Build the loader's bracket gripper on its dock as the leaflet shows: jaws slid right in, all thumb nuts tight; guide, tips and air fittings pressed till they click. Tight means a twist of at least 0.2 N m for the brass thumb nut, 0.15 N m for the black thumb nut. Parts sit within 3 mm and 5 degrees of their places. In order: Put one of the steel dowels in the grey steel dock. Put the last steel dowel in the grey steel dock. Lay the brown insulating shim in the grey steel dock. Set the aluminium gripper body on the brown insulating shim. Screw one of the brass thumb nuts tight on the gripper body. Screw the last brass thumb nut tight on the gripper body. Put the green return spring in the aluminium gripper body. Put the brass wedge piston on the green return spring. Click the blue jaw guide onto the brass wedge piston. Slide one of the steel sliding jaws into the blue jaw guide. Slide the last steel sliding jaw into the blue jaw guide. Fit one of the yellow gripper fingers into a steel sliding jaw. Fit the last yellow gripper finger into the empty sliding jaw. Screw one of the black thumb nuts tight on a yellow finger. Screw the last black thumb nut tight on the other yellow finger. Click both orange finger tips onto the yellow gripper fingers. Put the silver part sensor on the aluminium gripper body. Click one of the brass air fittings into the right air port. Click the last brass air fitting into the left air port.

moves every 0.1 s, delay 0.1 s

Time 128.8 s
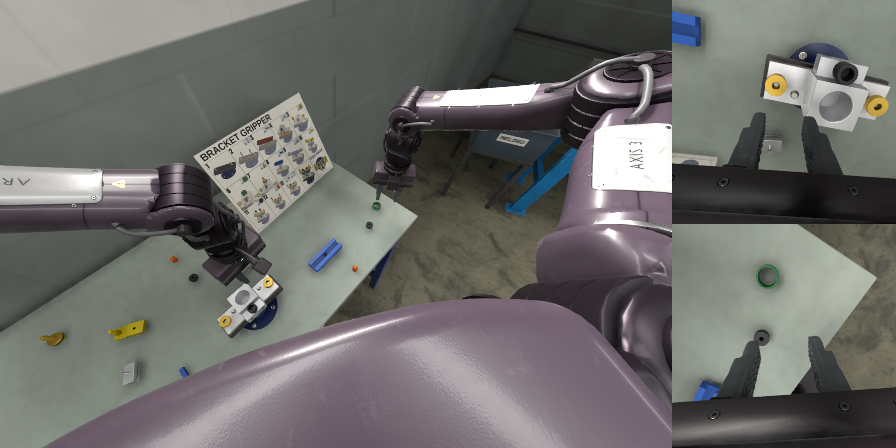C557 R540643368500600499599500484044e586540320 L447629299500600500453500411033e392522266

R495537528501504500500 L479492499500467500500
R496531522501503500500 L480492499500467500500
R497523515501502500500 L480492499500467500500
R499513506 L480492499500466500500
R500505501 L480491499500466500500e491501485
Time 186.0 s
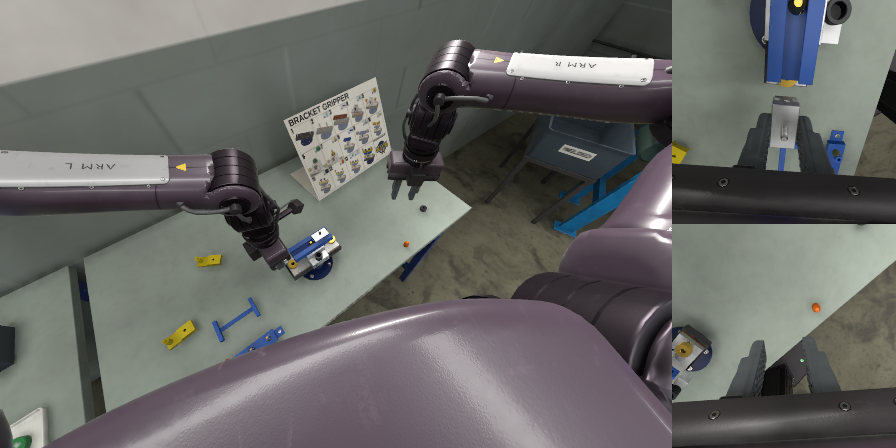C557 R543613345500600499600500496033e603529305 L463632307501600500561499420023e402531279

L503499501500500501500
L507499502
L507499502
L504499502
L502499502
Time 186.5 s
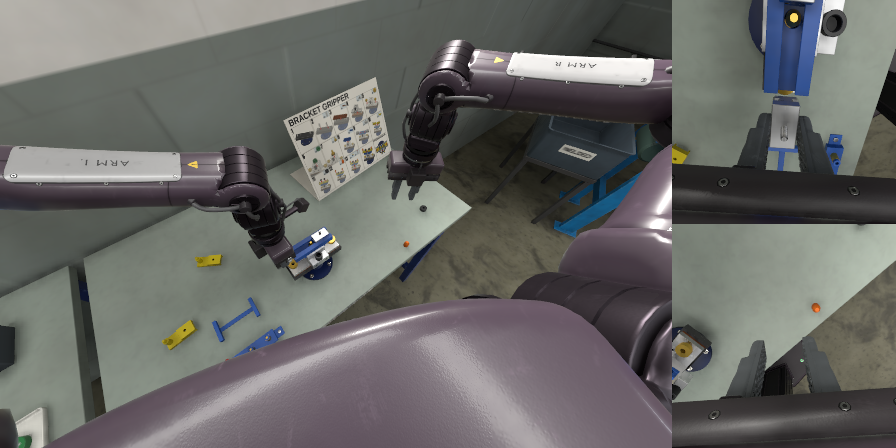C557 R543613345500600499600500496033e603529305 L466632309500600499561500420023e405531281

L502499501
L504499501
L504499502
L503499501
hold
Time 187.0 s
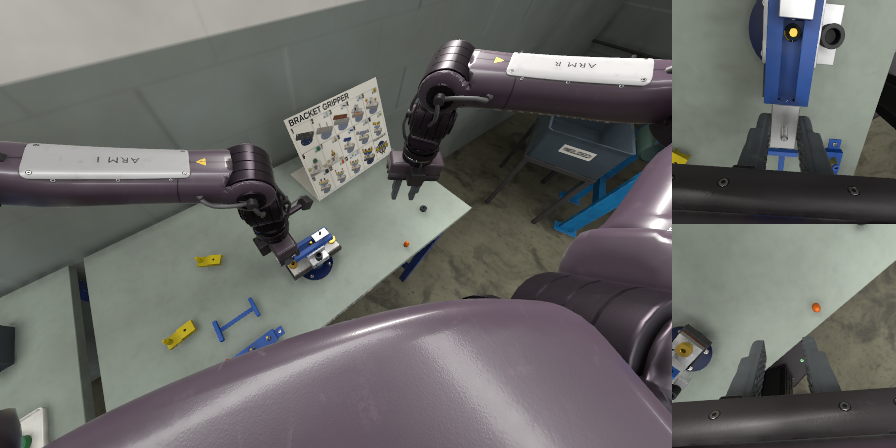C557 R543613345500600499600500496033e603529305 L468632310500600499561500420023e407532282

hold
hold
L505499503
L511499508
L514499510
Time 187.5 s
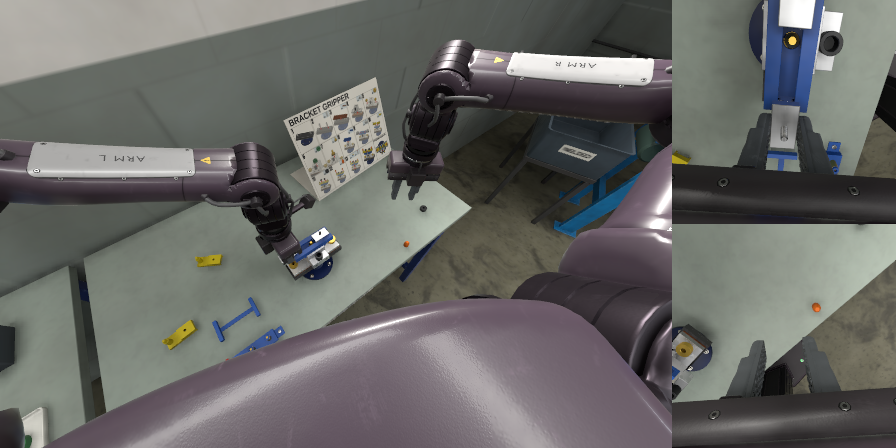C557 R543613345500600499600500496033e603529306 L471632312500600500561500420023e410532284

L514498510
L513498508
L511499507
L506499503
hold
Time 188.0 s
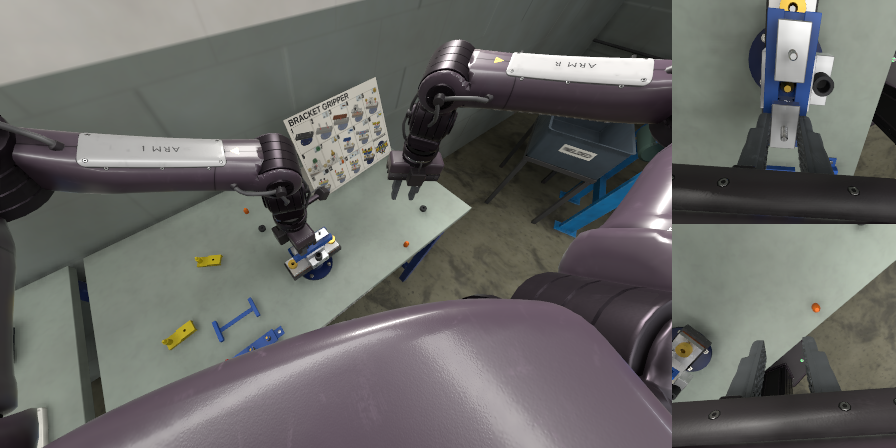C557 R543613345500600499600500496033e603529305 L477632317500600499561500420023e416533287

hold
hold
L499499499500500500510
hold
hold
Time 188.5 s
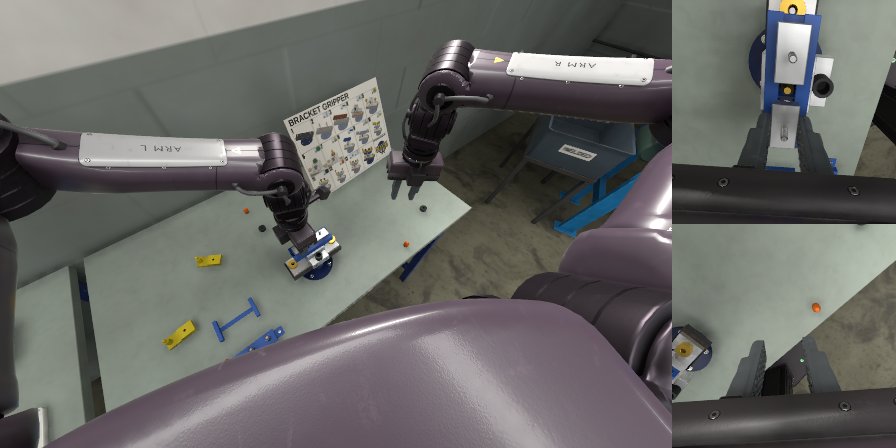C557 R543613345500600499600500496033e603529305 L477632317500600500561500420024e416533287

hold
hold
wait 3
L500494499
L499489499
L499484498
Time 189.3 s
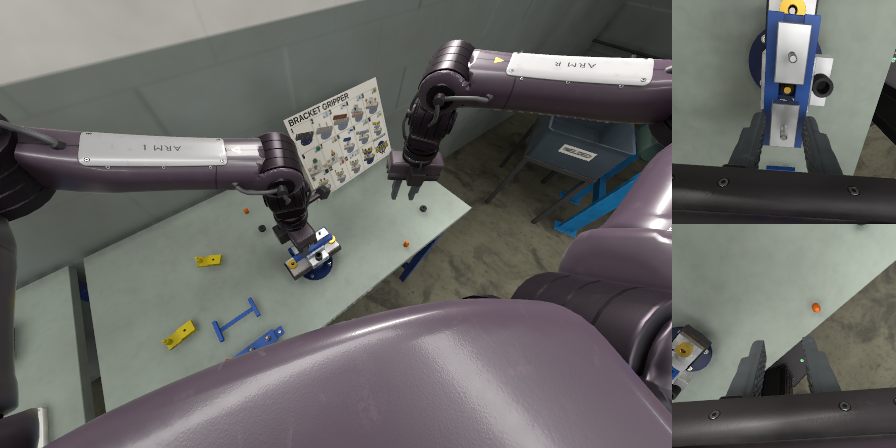C557 R543613345500600499600500496033e603529305 L477630317500600500560500420033e416532286

L498480498500499500500
L489480500500490500500e493486493
L479482501500480500513e487481488
L471491501500472500500e482490487
L467501501500468500500
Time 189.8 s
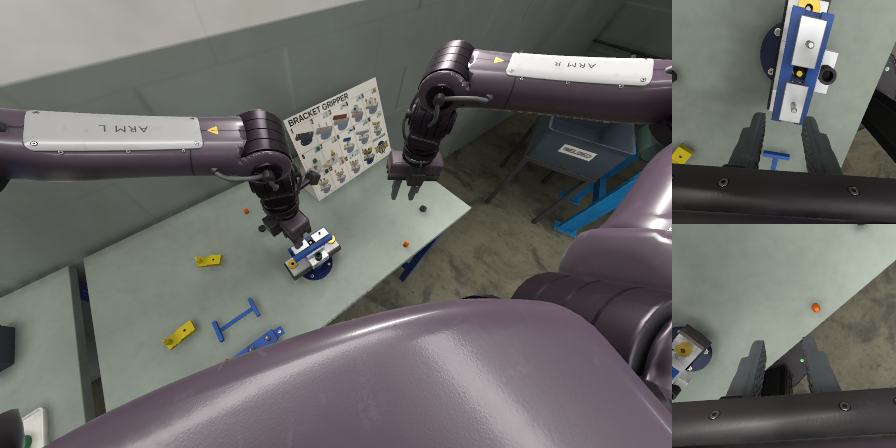C557 R543613345500600499600500496033e603529305 L471621318500600500576500435033e410525281

L466509501500467500500
L466515502500467500500
L466518502500466500500
L466519502501466500500
L466520501501467500500
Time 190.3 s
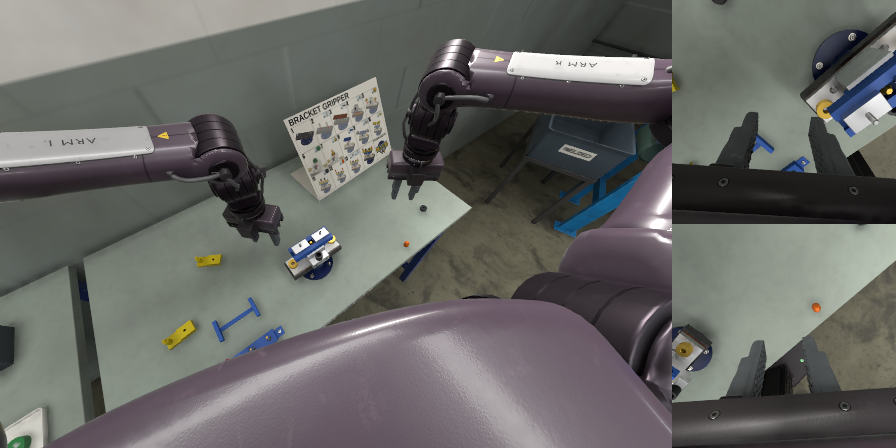C557 R543613345500600499600500496033e603529305 L450629320500600500600500501046e397533275

L466520501500467500500
L466520502500467500500e488513491
L466520502500467500500
L466520502500467500500
L466520502501467500500
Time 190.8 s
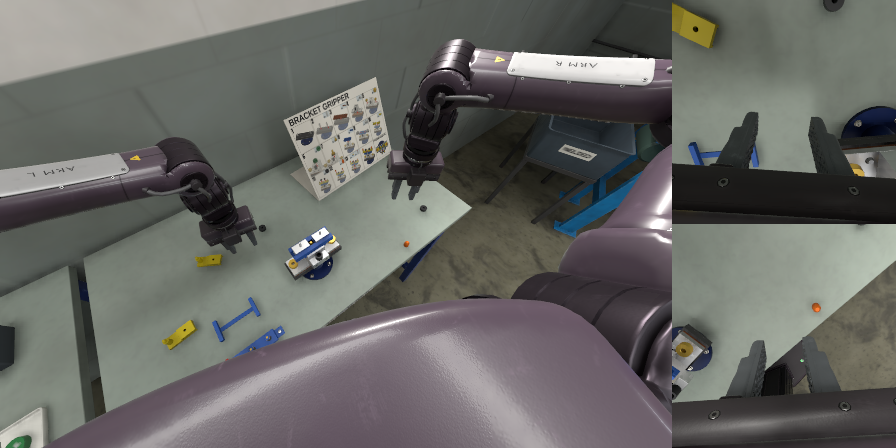C557 R544613345500600499600500496033e603529305 L434639321501600499583500556046e389541268

L466520502501467500500
L466520501500467500500
L467520501500467501500
L467519502500467501500
L469519502500469500500e498511497
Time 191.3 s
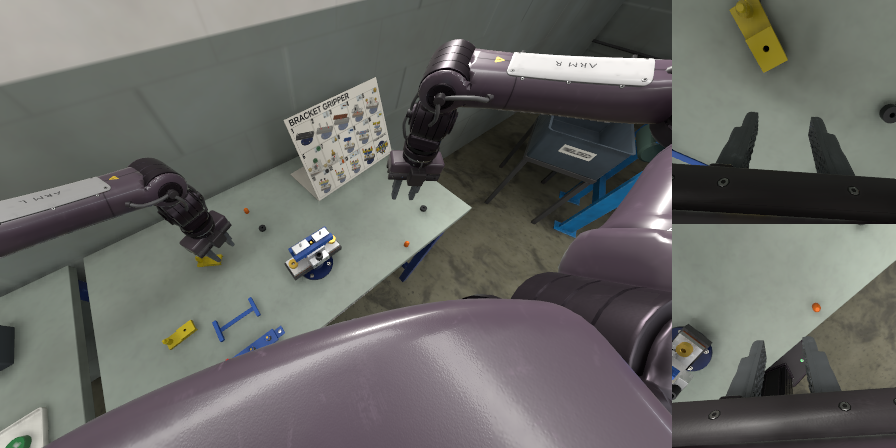C557 R544613345500600499600500496033e604529305 L415651322500600500533500594046e384550263

L471518502501471500500
L477515501501478500500
L485512500500485500500
L493508499500492500500
L498504499
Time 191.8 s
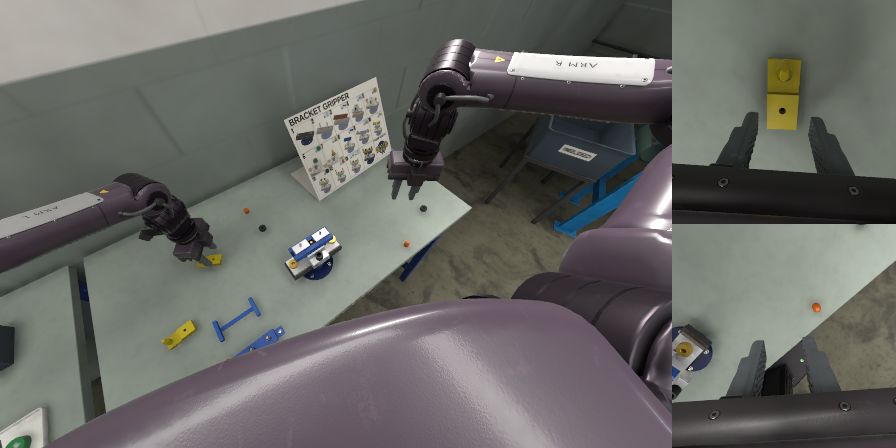C557 R544613345500600499600500496033e604529305 L402660323501600500490500599046e384554261

L500501500
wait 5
L501499499
hold
L501499499
hold
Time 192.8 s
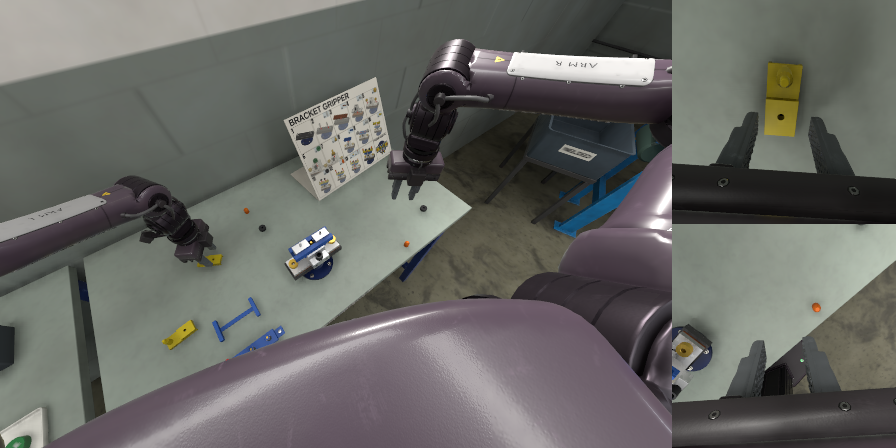C557 R544613345500600499600500496033e604529305 L403661324500600500490500599046e384555261

hold
L500504497500500501500
L500510496
L500513497
L500512498
L500508498
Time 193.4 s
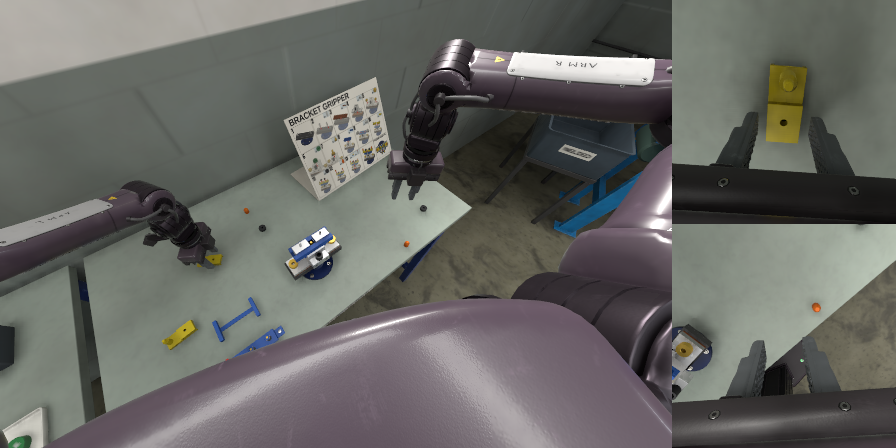C557 R544613345500600499600500496033e604529305 L403666323500600500490500599046e385557262

L500504498
hold
hold
L500499499500500500460
L500499499500500500460
L500499499500500500460
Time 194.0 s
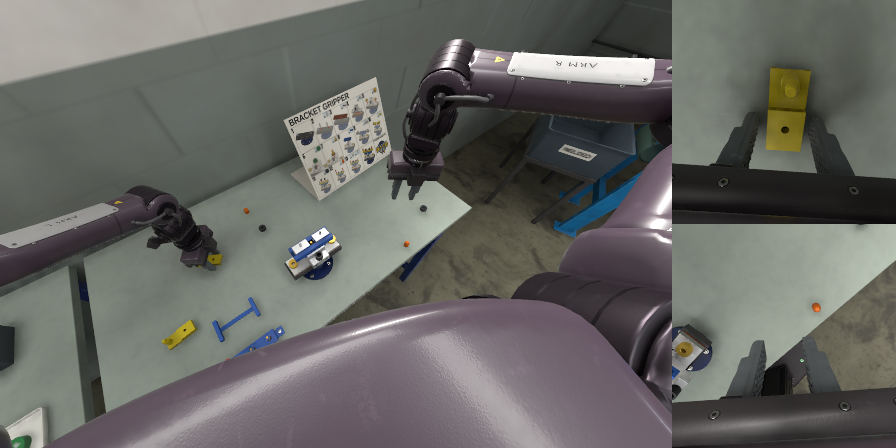C557 R544613345500600499600500496033e604529305 L403667323500600500490500599046e385558262

hold
L500499499500500500462
hold
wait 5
L500498499
L500494499
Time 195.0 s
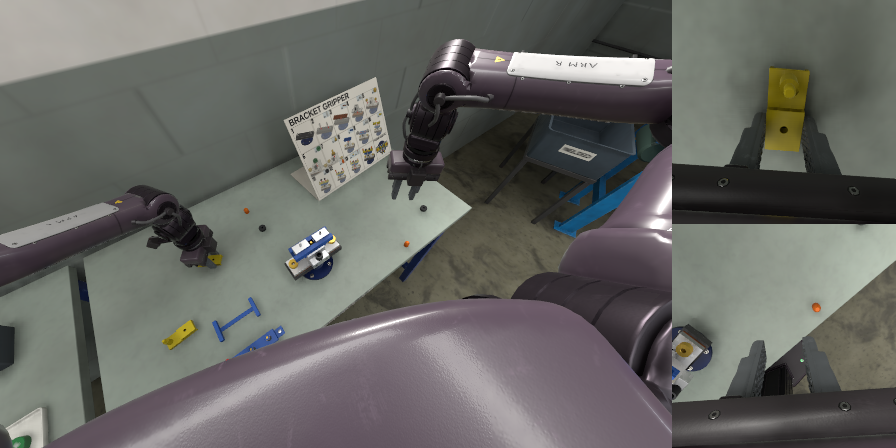C557 R544613345500600499600500496033e604529305 L403667323500600500490500599031e385558262

L503484499500503500500
L509475498500508500500
L520470497500517500500
L531470497500526500500e504482508
L538472497500532500500e507482512
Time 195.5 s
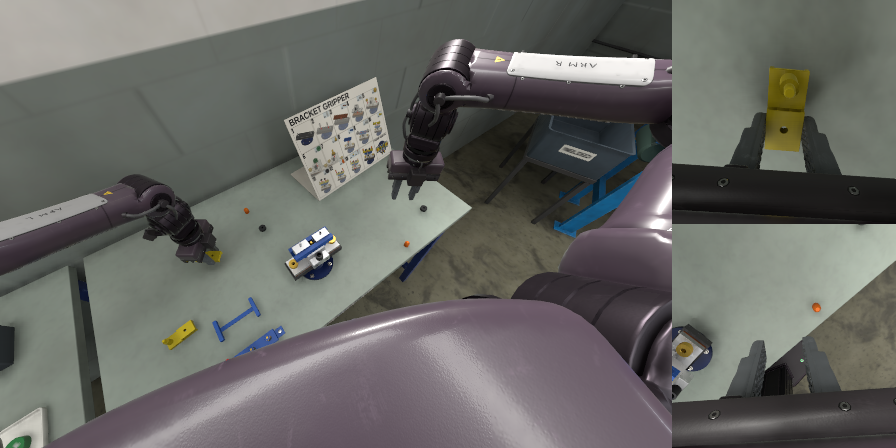C557 R544613345500600499600500496033e604529305 L409656323500600500509500600031e384550262

L541475496500535500500e509484513
L542476496500535500500e512485515
L542475497499535500500
L541475496499535500500
L541475497500536500500
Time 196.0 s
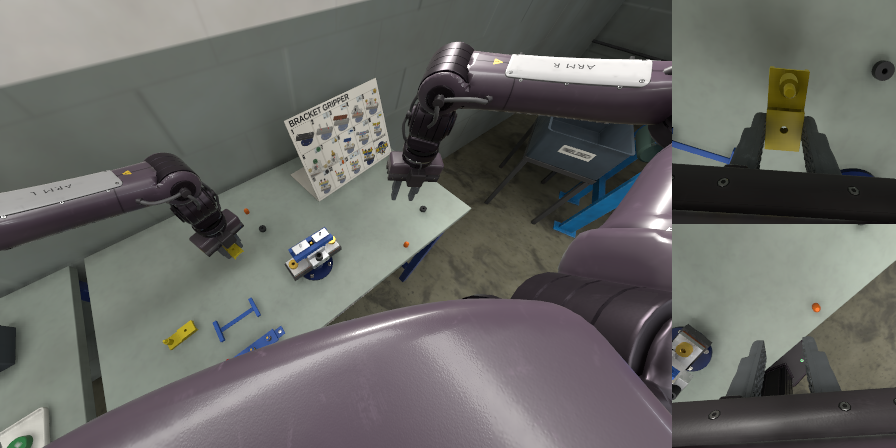C557 R544614345500600499600500496033e603529305 L434641321500600500574500567031e390542269

L541476496500536500500
L541475496500535500500
L541475496500535500500e527474517
L541475496500536500500e530468515
L541475496500536500500e532474514
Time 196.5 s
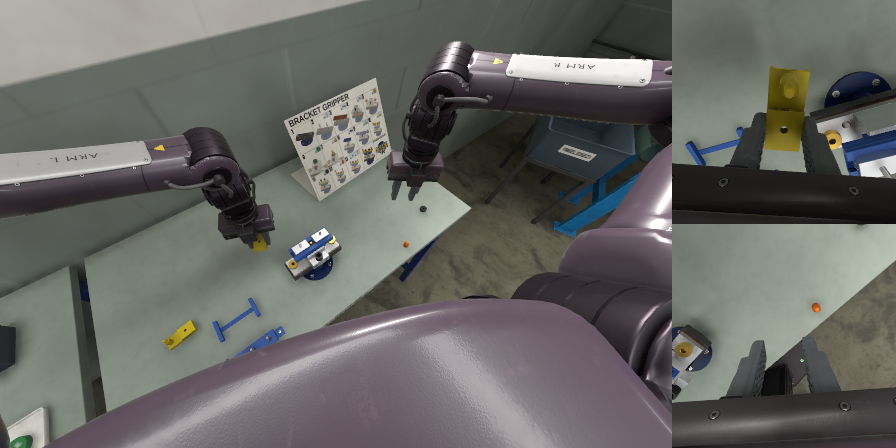C557 R544613345500600499600500496033e603529305 L455629320499600500599501511031e403529278

L541477496499535500500e530482513
L540483496499535500500e530486512
L539490497500535499500e532489512
L538496497500534499500
L536499496500532500500
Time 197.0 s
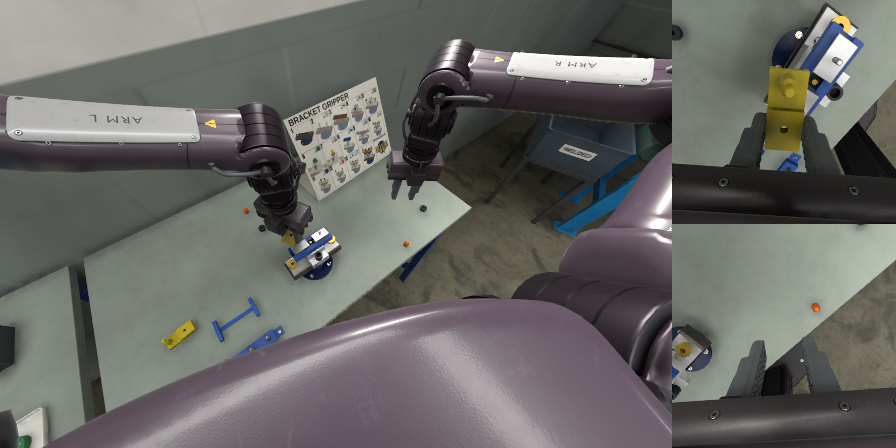C557 R543613345500600499600500496033e603529305 L479620319499600500580500440031e420521285

L528503496500525500500
L519505498500517499500
L509505498500508499500
L501503498
hold
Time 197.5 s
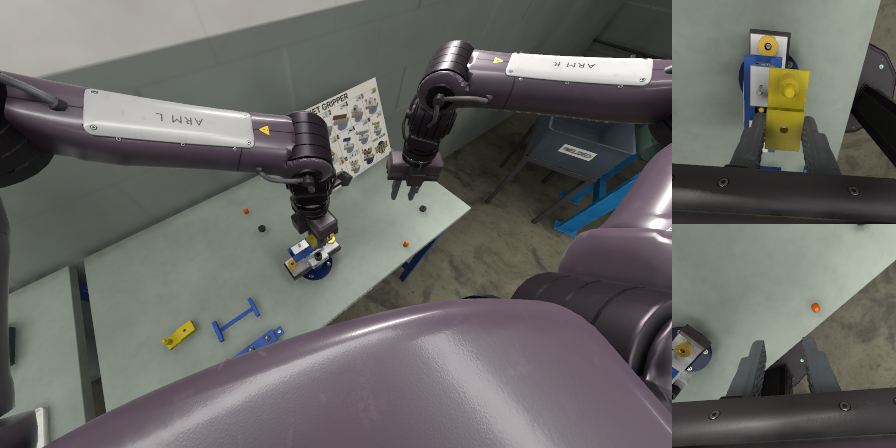C557 R543613345500600499600500496033e602529305 L488622318499600500560500420031e427522287

L499500499
hold
hold
L501500508501500500500
L501500517
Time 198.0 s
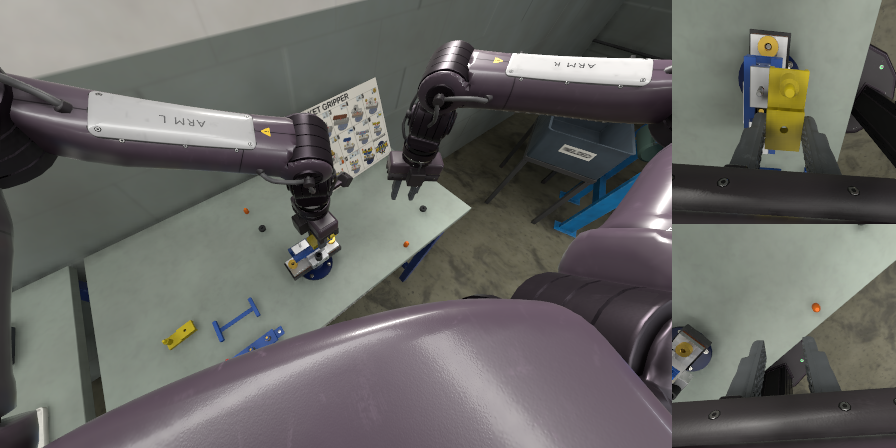C557 R543613345500600499600500496033e603529305 L489622318500600500561500420031e429522288

L501502518
L501504515501500499500
L500504507
L499503501
L499503499
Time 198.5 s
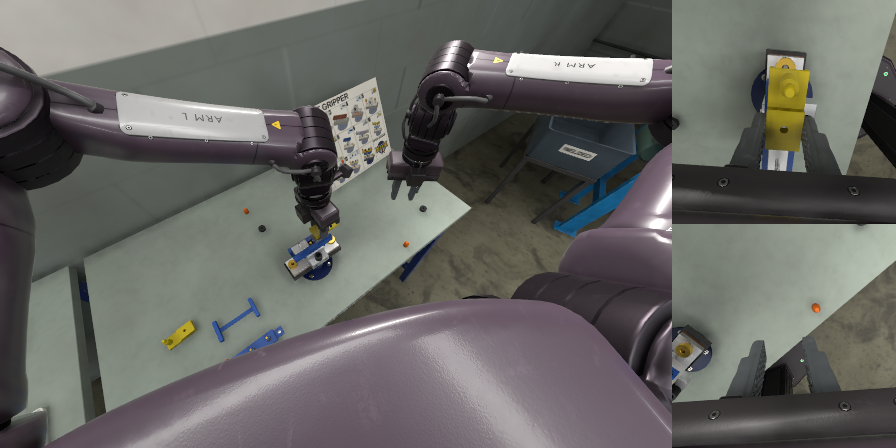C557 R543613345500600499600500496033e603529305 L489624326500600501561500420031e431524289

L499504498
L499504498
L499504499
hold
hold
